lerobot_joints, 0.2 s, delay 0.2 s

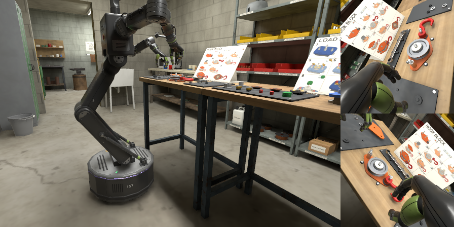R joints 117 82 -121 142 66 -54 41, 353 -227 997, 0 1 -100, 89 45 0, 28, tips 15 25 124, 24 68 125, 6 68 125, -10 40 66, -21 39 60. L joints 60 50 -63 130 56 -76 36, 403 112 971, -1 2 -100, -80 60 3, 51, tips 15 -14 125, 24 -79 125, 6 -80 126, -10 -40 66, -21 -39 60. Torso joints 445. Base. Camera -256 -1388 996, 43 86 -26, 90 -44 1
{"right_j1.pos": 117.1, "right_j2.pos": 82.0, "right_j3.pos": -121.4, "right_j4.pos": 142.0, "right_j5.pos": 65.5, "right_j6.pos": -53.6, "right_j7.pos": 40.9, "right_grip.pos": 29, "right_thumb_x.pos": 15.3, "right_thumb_y.pos": 25.1, "right_thumb_z.pos": 124.0, "right_index_x.pos": 23.9, "right_index_y.pos": 68.1, "right_index_z.pos": 125.4, "right_middle_x.pos": 6.3, "right_middle_y.pos": 68.0, "right_middle_z.pos": 125.3, "right_ring_x.pos": -10.0, "right_ring_y.pos": 40.1, "right_ring_z.pos": 65.7, "right_little_x.pos": -21.1, "right_little_y.pos": 39.4, "right_little_z.pos": 59.7, "left_j1.pos": 59.7, "left_j2.pos": 49.7, "left_j3.pos": -62.8, "left_j4.pos": 129.8, "left_j5.pos": 55.7, "left_j6.pos": -75.9, "left_j7.pos": 36.4, "left_grip.pos": 53, "left_thumb_x.pos": 14.8, "left_thumb_y.pos": -13.9, "left_thumb_z.pos": 124.5, "left_index_x.pos": 24.1, "left_index_y.pos": -79.3, "left_index_z.pos": 125.5, "left_middle_x.pos": 6.2, "left_middle_y.pos": -79.9, "left_middle_z.pos": 125.7, "left_ring_x.pos": -9.8, "left_ring_y.pos": -40.4, "left_ring_z.pos": 66.1, "left_little_x.pos": -21.4, "left_little_y.pos": -38.7, "left_little_z.pos": 59.8, "t1.pos": 444.8, "forward.pos": 0.0, "left.pos": 0.0, "turn_left.pos": 0.0}

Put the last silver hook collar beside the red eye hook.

{"right_j1.pos": 117.0, "right_j2.pos": 82.2, "right_j3.pos": -121.5, "right_j4.pos": 141.9, "right_j5.pos": 65.5, "right_j6.pos": -53.7, "right_j7.pos": 40.8, "right_grip.pos": 29, "right_thumb_x.pos": 15.2, "right_thumb_y.pos": 25.2, "right_thumb_z.pos": 124.0, "right_index_x.pos": 23.9, "right_index_y.pos": 68.5, "right_index_z.pos": 125.4, "right_middle_x.pos": 6.3, "right_middle_y.pos": 68.0, "right_middle_z.pos": 125.3, "right_ring_x.pos": -10.0, "right_ring_y.pos": 40.1, "right_ring_z.pos": 65.7, "right_little_x.pos": -21.5, "right_little_y.pos": 39.4, "right_little_z.pos": 59.1, "left_j1.pos": 59.9, "left_j2.pos": 49.3, "left_j3.pos": -62.9, "left_j4.pos": 129.8, "left_j5.pos": 55.5, "left_j6.pos": -76.2, "left_j7.pos": 36.6, "left_grip.pos": 53, "left_thumb_x.pos": 14.9, "left_thumb_y.pos": -13.4, "left_thumb_z.pos": 124.5, "left_index_x.pos": 24.1, "left_index_y.pos": -79.4, "left_index_z.pos": 125.5, "left_middle_x.pos": 6.2, "left_middle_y.pos": -80.5, "left_middle_z.pos": 125.6, "left_ring_x.pos": -9.8, "left_ring_y.pos": -40.5, "left_ring_z.pos": 66.2, "left_little_x.pos": -21.0, "left_little_y.pos": -39.2, "left_little_z.pos": 59.4, "t1.pos": 444.8, "forward.pos": -9.7, "left.pos": 61.5, "turn_left.pos": -3.0}
